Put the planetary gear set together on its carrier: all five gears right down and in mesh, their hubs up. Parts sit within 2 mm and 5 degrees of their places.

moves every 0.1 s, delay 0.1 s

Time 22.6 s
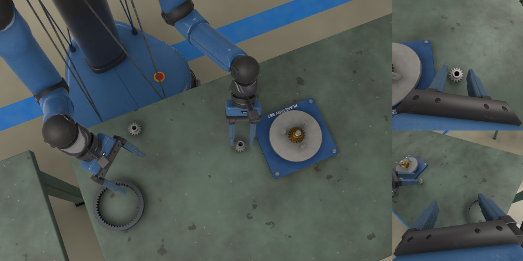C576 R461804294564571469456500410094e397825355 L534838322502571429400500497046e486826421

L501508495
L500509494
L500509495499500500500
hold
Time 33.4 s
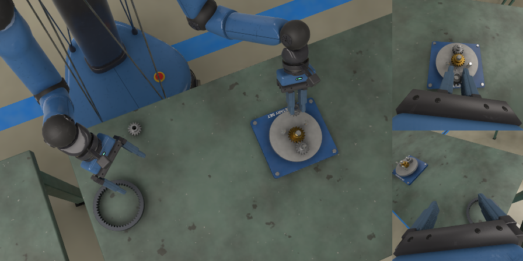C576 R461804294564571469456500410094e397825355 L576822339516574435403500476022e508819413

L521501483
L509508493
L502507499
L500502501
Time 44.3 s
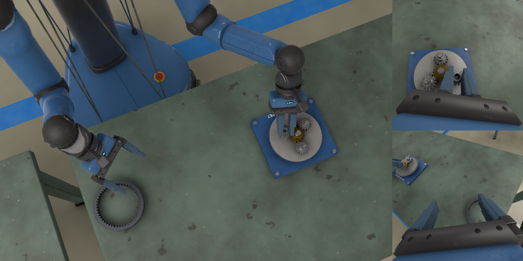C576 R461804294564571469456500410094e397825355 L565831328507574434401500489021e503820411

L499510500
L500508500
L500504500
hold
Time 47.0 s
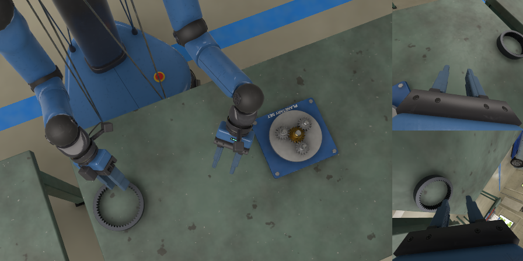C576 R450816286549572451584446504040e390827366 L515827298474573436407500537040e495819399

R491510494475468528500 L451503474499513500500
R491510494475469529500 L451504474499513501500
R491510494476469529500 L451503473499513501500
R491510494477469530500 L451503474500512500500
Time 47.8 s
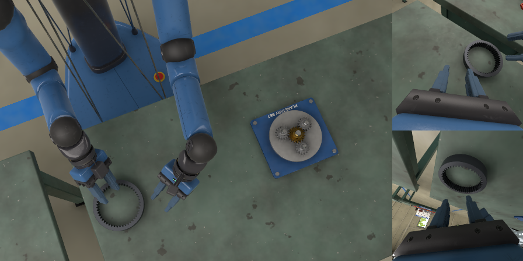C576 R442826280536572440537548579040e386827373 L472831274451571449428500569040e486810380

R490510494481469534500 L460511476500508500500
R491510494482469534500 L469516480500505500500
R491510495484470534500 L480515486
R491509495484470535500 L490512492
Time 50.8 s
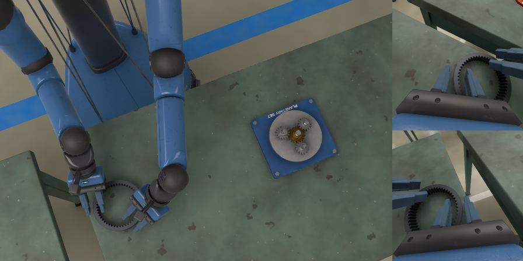C576 R431843271515567427402500481031e383827379 L456843263447571454434500575032e481801369

R500504498 L499504499
hold
hold
R500500501500499500469 L500499500499500500468
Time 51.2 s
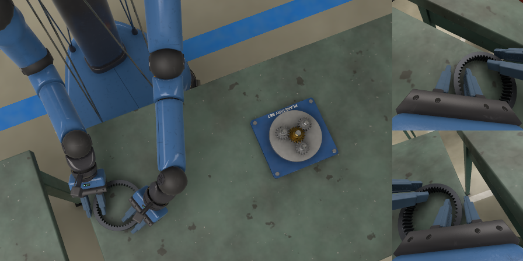C576 R431845270514567427402499481031e383827378 L455845262447571454434500575032e481801369

hold
hold
hold
hold
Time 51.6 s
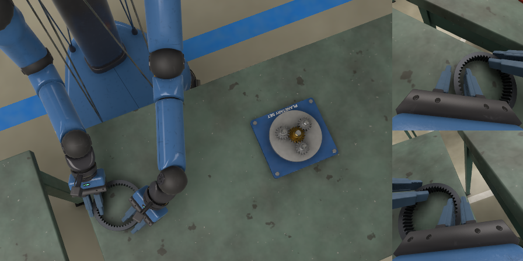C576 R431845270515567427402499480016e383827379 L455845262447570453434500575032e480801369

hold
hold
hold
hold
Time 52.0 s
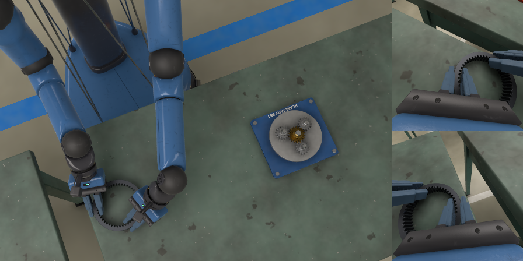C576 R431845270515567427402499480016e383827379 L455845262447570453434500575017e480801369

hold
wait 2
R500495500 L500495500
R500489500 L501489501
R503477500 L503477501500500500500
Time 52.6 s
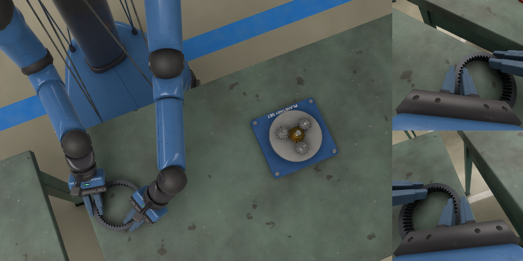C576 R431843270514567427402499480016e383827378 L455843262447570453434500575017e480802370

R507470503 L507470504
R520474507500498499500 L521473510500498500500
R533481511500495499500 L535482516500495500500
R541488513500494500500 L542489518501494501500
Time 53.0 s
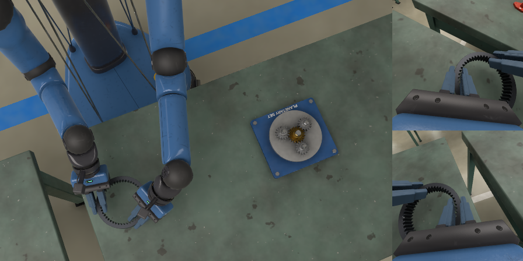C576 R439834273517567428403499476016e386827373 L464834266449570450431501572017e483805373

R543492514500494500500 L545493519501495500500
R543493514500494499500 L544495519500495500500
R542493514500494499500 L544495519500494500500
R542493514500494499500 L544494519501494500500
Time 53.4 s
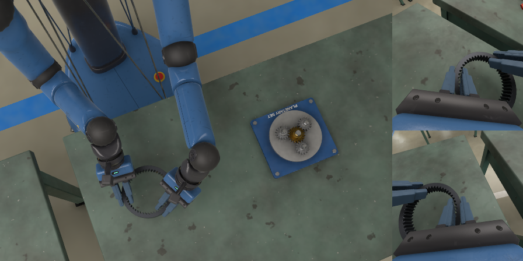C576 R458831279523568430405499468016e392827368 L483832274453570446425501566017e490810381

R543493514500494499500 L544494519501494500500
R543493514499494499500 L544494519500494500500
R543494514499493499500 L544494520500494500500
R543494514500493499500 L544493520501494500500
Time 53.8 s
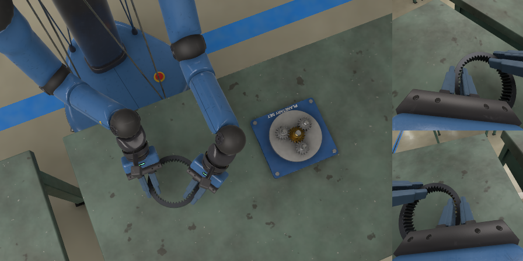C576 R475830284528567432408499460016e398826365 L500830281458570442420501560017e495812385

R543493514500494499500 L543493520501494500500
R543493514500494499500 L543493520501494500500
R543493514500494499500 L543494520501494501500
R543493514500494499500 L543494520501495501500
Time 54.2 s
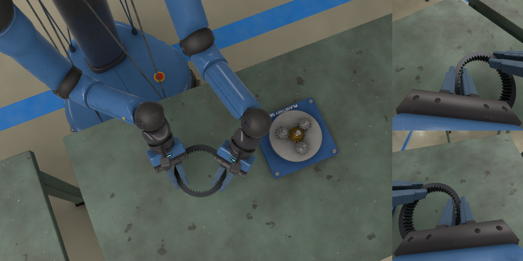C576 R496827291536568436413499451016e411823361 L521828291464570439414501551017e502813391

R543493514500494499500 L543494520501494500500
R543494514500494499500 L543494520501494500500
R543494514499494499500 L543494520501494500500
R543494515499494499500 L543494520501494500500
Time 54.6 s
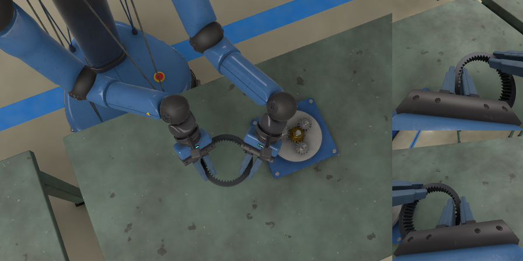C576 R513826297541568439417499444016e420820360 L538826299469570436410500544017e507812394

R543494515500494499500 L543494520501494500500
R543495514500494499500 L543495520501494501500
R543496514500493499500 L542496520501494501500
R543495515500493499500 L542496521500494500500
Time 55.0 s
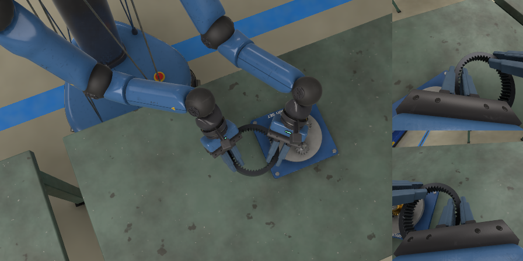C576 R535825304547567443423499436016e435812359 L560825308475571434406500535017e517809397

R543496515500494499500 L542496521500494500500
R544496515500494499500 L542497521501494500500
R543496514501494499500 L542497520501494500500
R541497514501494499500 L539498519501494501500
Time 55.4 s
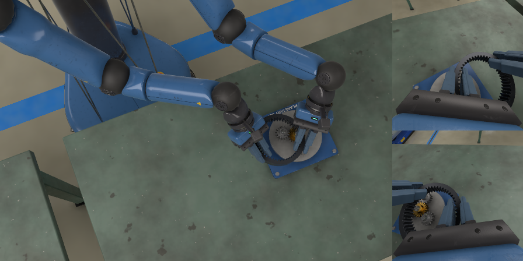C576 R554825311552568447429499429016e447802359 L578825317482571432403500526017e525806400

R537499513500494499500 L535500518500495500500
R526506509500496499500 L525507513500496500500
R514513506 L513513508
R505512502500499499500 L505513504
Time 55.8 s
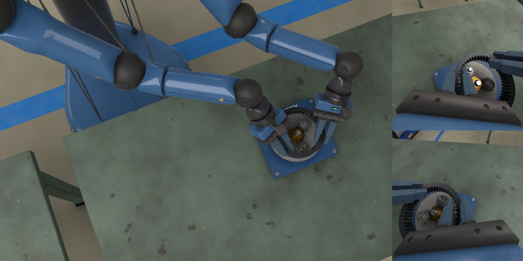C576 R566829315554568450433499425016e456793360 L590829323486571431402500520017e530803402

R500508500 L500509501
R499503500 L498503501
hold
hold
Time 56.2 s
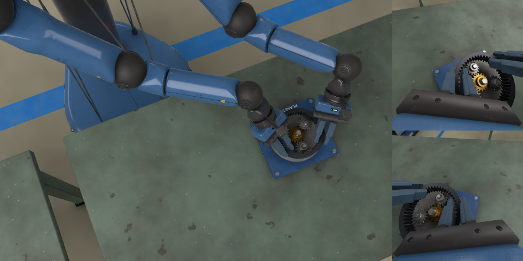C576 R567832315555567450434499425016e456793360 L590832323486571431402501520017e530803402

hold
R499497500501500499500
hold
L498497501
L498496501
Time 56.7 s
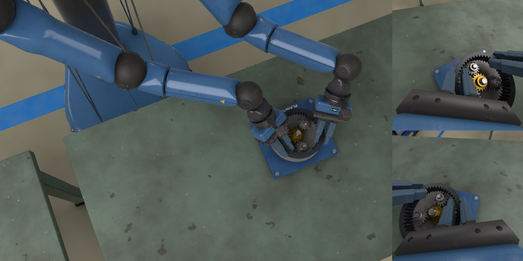C576 R567832315555568451434499425016e456793360 L590832323486571431402500520017e530803402

hold
hold
hold
R499499501501500500500 L497498502501500502500
R499500501502500500500 L497499502502500503500
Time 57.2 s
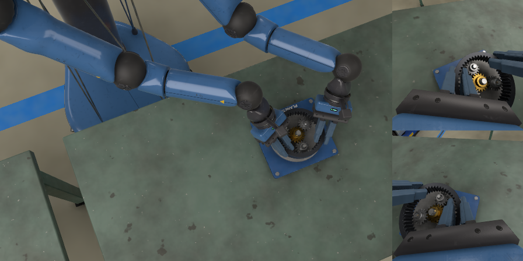C576 R566832315555568451434500425016e456793360 L590832323486571431402500520017e529803402

R499502500502500500500 L498502501
R500504500502500500500 L498504501501501502500
R500506501 L498505502
R500506501 L498506502
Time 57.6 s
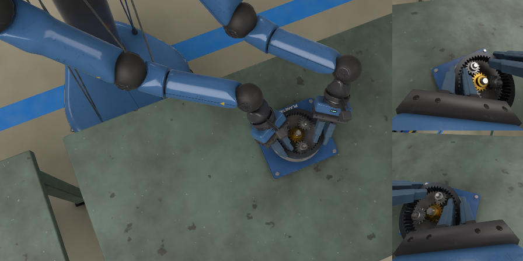C576 R566834315554569453434500425017e456792359 L590834323485572432402498519017e530803402

R499506501 L498506502
R499504501 L498504501
R500501501
hold
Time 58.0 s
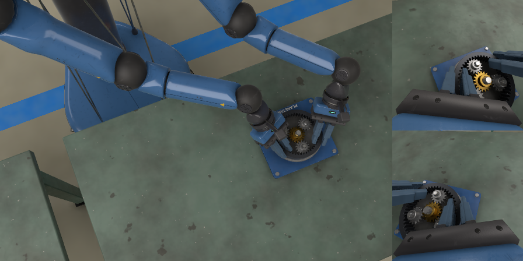C576 R566837315554569453434500425017e456792359 L590837323485572432402498520017e530803402

hold
R500501500500500500510 L498501501500500500510
L498501501500500500509
hold
hold
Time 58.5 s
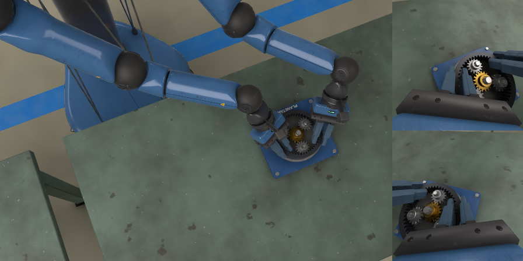C576 R566837315554569453434500425016e456792359 L590837323486572432402499519017e529803402

hold
hold
hold
hold
hold
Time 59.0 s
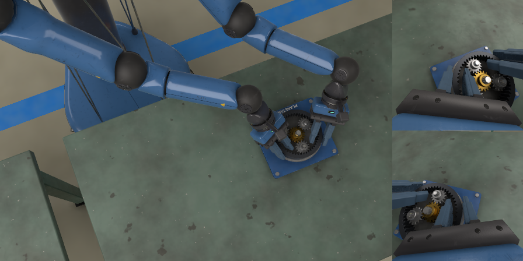C576 R566837315554569453434500425027e456792359 L590837323485572432402498520026e529803402

hold
hold
R500500501 L501500500
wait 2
R499500500
hold
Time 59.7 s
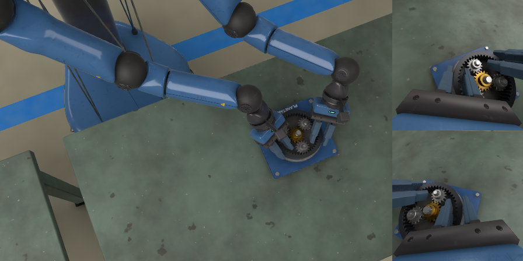C576 R566837315554569453434500425027e456792359 L590837323485572432402498520026e530803402

R499499500 L500499500
R500494500 L500494500
R500488500 L500487500
R498476501 L501477501
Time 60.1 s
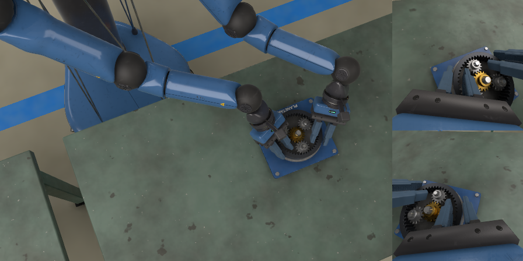C576 R566835315554569453434500425027e456792359 L590835323485572432402498520026e530803402

R494468502500500500533 L504468505500500500534
R482465505 L512465514
R470468507 L520468523
R466474508 L523472526
